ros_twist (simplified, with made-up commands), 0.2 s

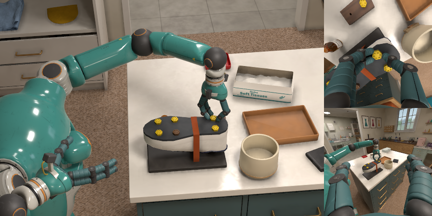R 283 -250 450, 54 84 -7, 84 -54 1, 126, tips 0 -75 146, 12 74 147, -12 74 147. L 564 242 160, 0 0 -100, 88 -48 0, 18, tips 0 18 145, 12 -17 147, -12 -17 147. Base. Camera 603 -1137 1364, -12 75 -65, 99 12 -4

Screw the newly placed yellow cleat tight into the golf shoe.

right_twist: {linear: {x: 0.000, y: 0.000, z: 0.000}, angular: {x: 0.00, y: 0.00, z: 0.00}}
right_gripper: {position: 0.126}
right_thumb: {thumb_x: 0.000, thumb_y: 0.000, thumb_z: 0.000}
right_index: {index_x: 0.000, index_y: 0.000, index_z: 0.000}
right_middle: {middle_x: 0.000, middle_y: 0.000, middle_z: 0.000}
left_twist: {linear: {x: 0.000, y: 0.000, z: 0.000}, angular: {x: 0.00, y: 0.00, z: -0.70}}
left_gripper: {position: 0.001}
left_thumb: {thumb_x: 0.000, thumb_y: -0.016, thumb_z: 0.000}
left_index: {index_x: 0.000, index_y: -0.003, index_z: 0.001}
left_middle: {middle_x: 0.000, middle_y: 0.019, middle_z: 0.000}
cmd_vel: {linear: {x: 0.000, y: 0.000}, angular: {z: 0.00}}
